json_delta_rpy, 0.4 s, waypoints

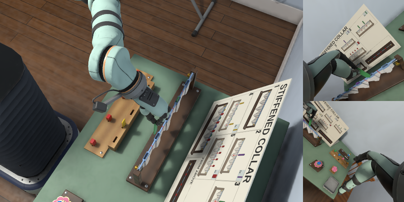R 468 -288 383, 0 0 -100, 100 0 0, 81, tips 13 -10 103, 18 89 104, 3 90 105. L 683 91 202, 8 -1 -100, -99 -13 -8, 0, tips 13 -33 104, 14 -43 105, 5 -38 53. Camera 819 -183 904, -22 40 -89, 88 48 0

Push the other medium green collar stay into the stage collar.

{"right": {"position": {"x": 0.0, "y": 0.4, "z": 0.1}}, "left": {"position": {"x": 6.2, "y": -1.6, "z": -3.1}, "rotation": {"roll": 0.0, "pitch": -0.6, "yaw": -0.1}, "grip": 0.01, "thumb": {"thumb_x": 0.9, "thumb_y": -6.8, "thumb_z": -2.4}, "index": {"index_x": 1.9, "index_y": 7.2, "index_z": -3.2}, "middle": {"middle_x": 0.0, "middle_y": 0.0, "middle_z": -0.1}}}
